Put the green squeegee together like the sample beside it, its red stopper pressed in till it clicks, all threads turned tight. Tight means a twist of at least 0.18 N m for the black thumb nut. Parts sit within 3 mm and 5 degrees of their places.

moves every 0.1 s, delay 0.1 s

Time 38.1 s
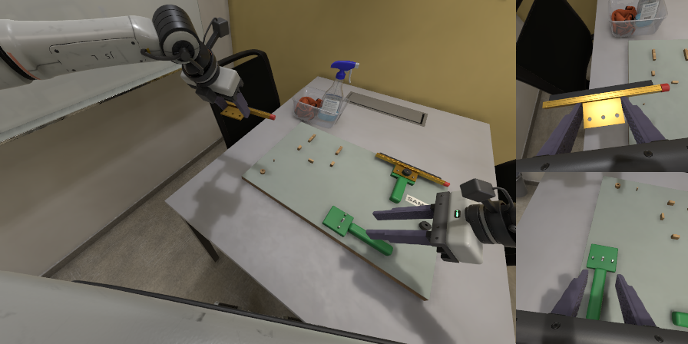C550 R571609297454582535560500580050e635535208 L483576375524582552589503454069e402520303

R495524501500502500494
R495524501500502500500
R496521502
R498514502
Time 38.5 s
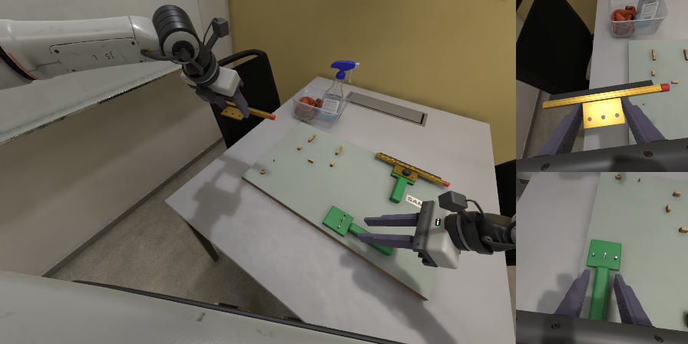C550 R569618297455582536562501578044e635538212 L483576375524582552589503454069e402520303

R499508501
R499503501
hold
hold
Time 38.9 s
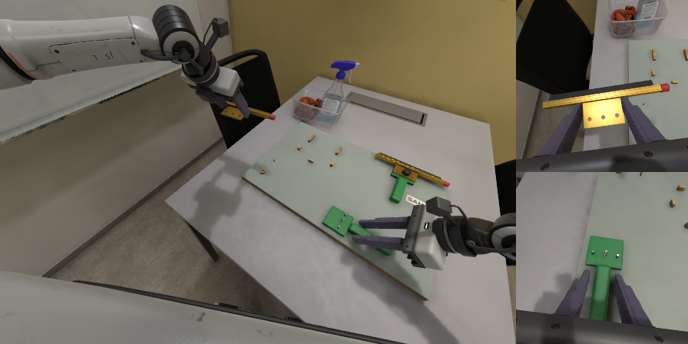C550 R569622298455582536563500578044e635539214 L483576375524582552589503454069e402520303

R500500500
R500500500500500500460
R500500500500500500460
R500500500500500500460
hold
R500500500500500500473
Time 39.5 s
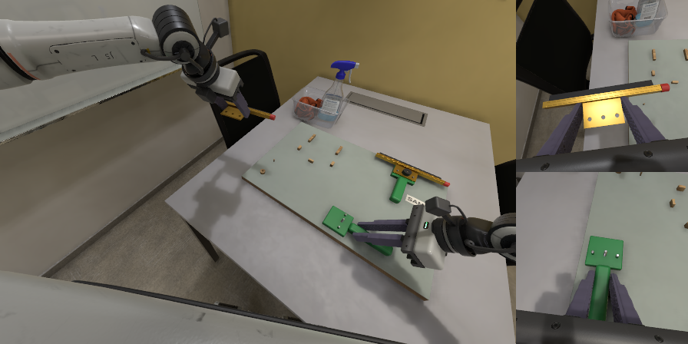C550 R569622298455582536563500578027e635539214 L483576375524582552589503454069e402520303

hold
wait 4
R499490501500501500500
R498480502500503500500
R496480506500508499500
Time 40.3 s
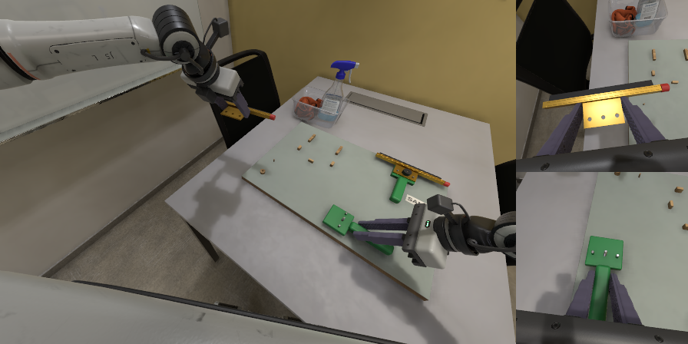C550 R568619299455582536564500577027e635539214 L483576375524582552589503454069e402520302

R493486510500512500500
R491490512500515500500
R490491513501517500500e500501516
R489492514501518500500
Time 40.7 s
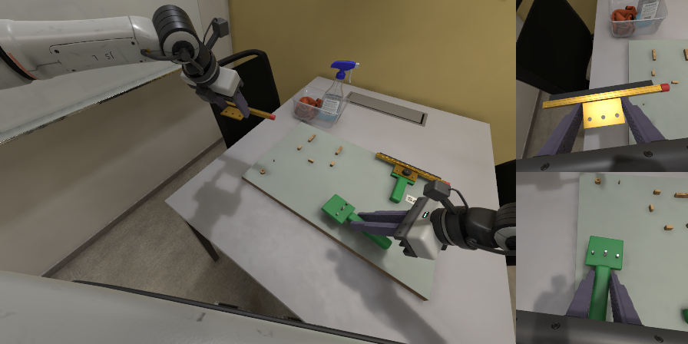C550 R565613303464582544577500564027e635539216 L483576375524582552589503454069e402520303

R490494514500518501500
R490496513500517501500
R491496513500517500500
R491496513500518500500
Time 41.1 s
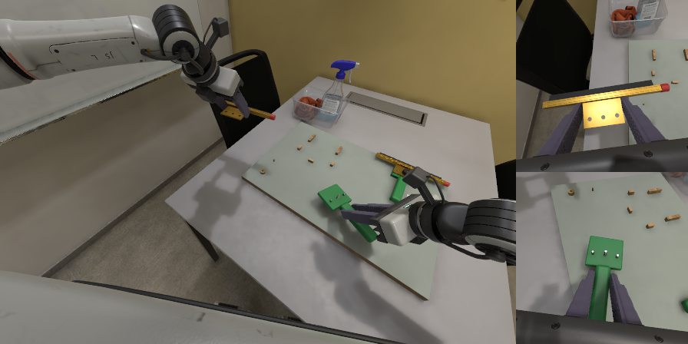C550 R561611309476582552591500541027e635540226 L483576375524582552589503454069e402520303

R491498513500518501500
R490499512500518501500
R490500512500518500500
R491501512500518500500
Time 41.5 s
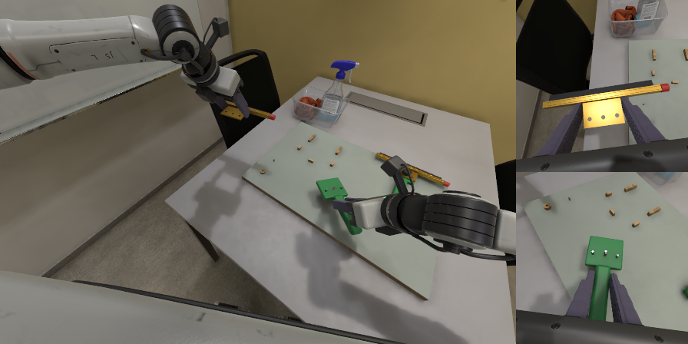C550 R557610314491582557599500515027e631545241 L483576375524582552589503454069e402520303

R491501512500518500500
R491501512501517500500e476510536
R491502512501517500500e473508535
R490503511500517500500
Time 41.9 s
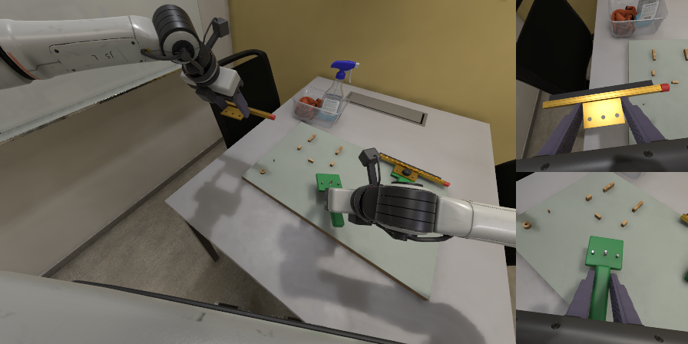C550 R553611320506582557599500489027e622551257 L483576375524582552589503454069e402520303

R490504511500517500500
R491504510500517500500
R491505510500517500500
R492509508500514500500e475503520
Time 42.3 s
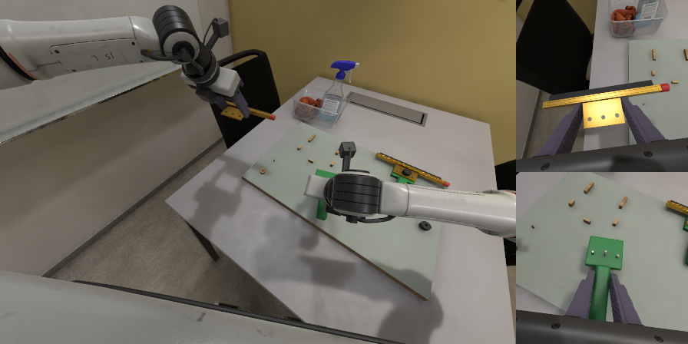C550 R549613324521582553593500463027e609556270 L483576375524582552589503454069e402520303

R493512506500510500500e481497516
R497514503501505500500e490500507
R499516501
R500515500
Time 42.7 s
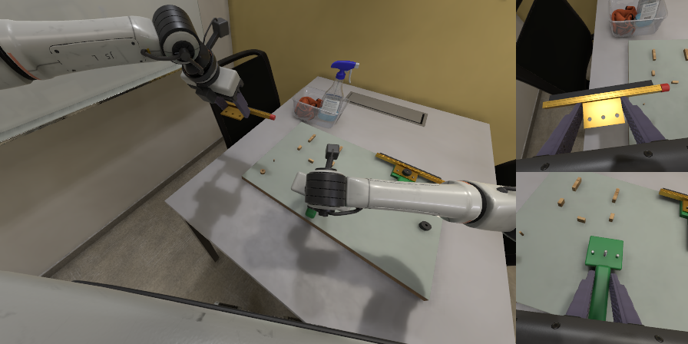C550 R547618327528582550587500451027e601557277 L483576375524582552589503454069e402520302

R500511500
R500505500
hold
R500500500500501500500
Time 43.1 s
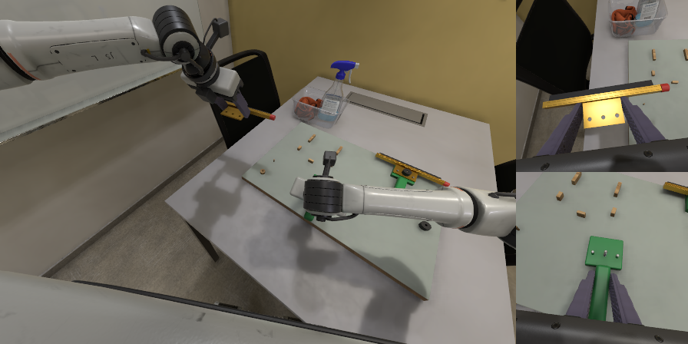C550 R546622327528582551588500452027e601559276 L483576375524582552589503454069e402520303

hold
R500500500500500500519
hold
hold
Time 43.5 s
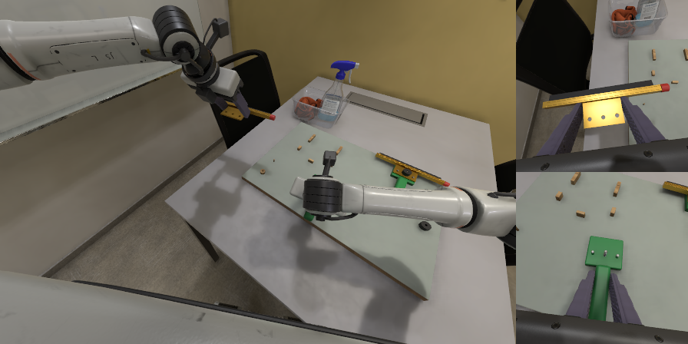C550 R546622327528582550587500451027e600559276 L483576375524582552589503454069e402520303

hold
hold
hold
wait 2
R500495499
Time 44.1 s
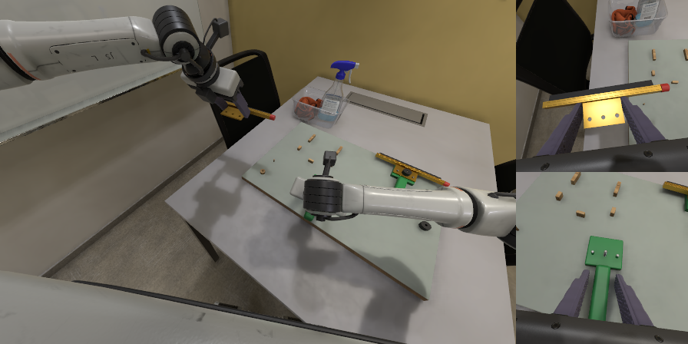C550 R546622327528582550587500451046e600559276 L483576375524582552589503454069e402520303

R500488499
R500479498e502480506
R501474496499499500500e505473506 L501500499
R509477495497495500500 L506503495
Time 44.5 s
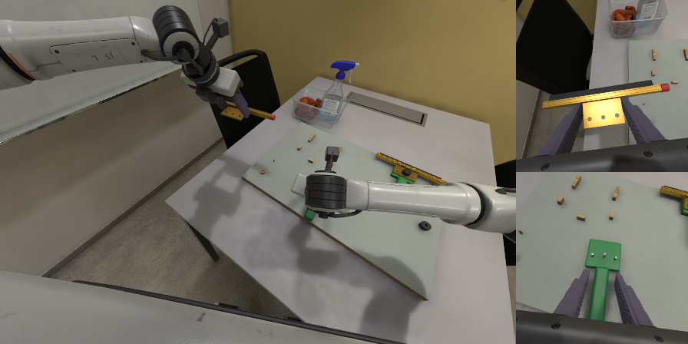C550 R546617326528582550587500451046e601555277 L483576375524582552589503454069e402520303

R518485493495491499500 L513507489
R527493491493488499500 L523513480
R532499490491486500500 L531517473500501500500
R535501490490484500500 L535520470
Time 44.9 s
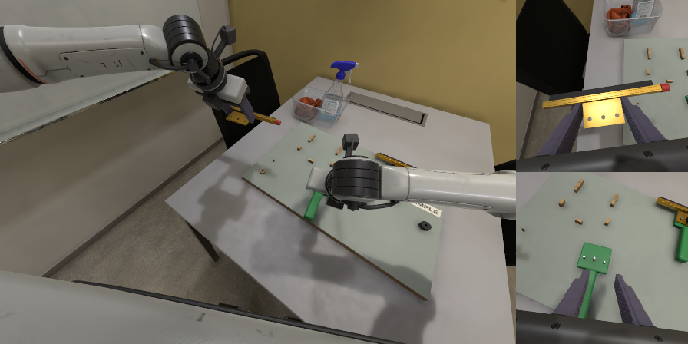C550 R554610323523585548593496462046e611547271 L489579370524582552589503454069e404520304

R536501490490484499500 L536520469e525502511
R536501490490484499500 L537520468500501499500e528503511
R536501490491484499500 L536520468e528504510
R536501489491484499500 L536521469
